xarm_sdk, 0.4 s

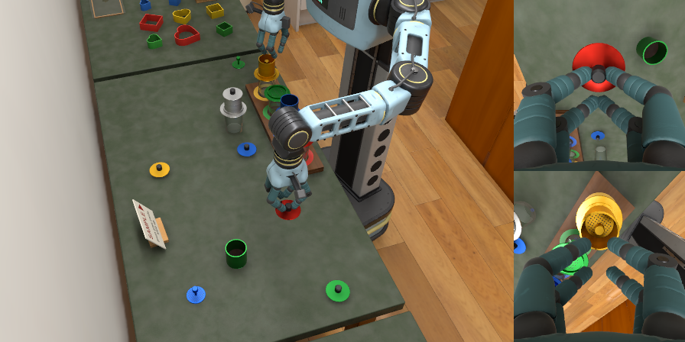R 269 -75 195, 0 0 -100, -92 -40 0, 16, tips 18 -16 131, 19 16 131, -19 16 131, -19 -16 131. L 568 423 199, -1 -1 -100, 96 -29 0, 10, tips 19 12 130, 19 -14 130, -19 -7 130, -19 4 131. Base. Camera 1029 1016 1128, -36 -56 -74, -84 54 0
right.set_servo_cartesian([268.5, -74.8, 195.1, -179.9, 0.0, -66.5])
right.set_gripper_position(119)
right.move_thumb(18.5, -15.9, 130.8)
right.move_index(18.6, 16.0, 131.0)
right.move_middle(-18.6, 15.7, 130.9)
right.move_ring(-18.6, -16.0, 130.8)
left.set_servo_cartesian([568.0, 422.7, 198.8, -179.8, 0.4, 73.0])
left.set_gripper_position(78)
left.move_thumb(18.7, 12.3, 130.0)
left.move_index(18.6, -14.2, 130.2)
left.move_middle(-18.6, -6.6, 130.4)
left.move_ring(-18.6, 4.0, 130.6)
base.move(0.0, 0.0, 0.0)

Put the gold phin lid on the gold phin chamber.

right.set_servo_cartesian([267.6, -78.3, 195.0, -179.8, 0.2, -66.5])
right.move_index(18.6, 15.9, 131.1)
right.move_middle(-18.6, 15.8, 130.8)
right.move_ring(-18.6, -16.1, 130.7)
left.set_servo_cartesian([566.9, 419.2, 200.6, -179.8, 0.2, 73.0])
left.set_gripper_position(0)
left.move_thumb(18.7, 1.7, 125.9)
left.move_index(18.6, 3.2, 122.3)
left.move_middle(-18.6, 11.2, 121.4)
left.move_ring(-18.6, -13.7, 120.2)
base.move(12.4, 26.8, 0.8)
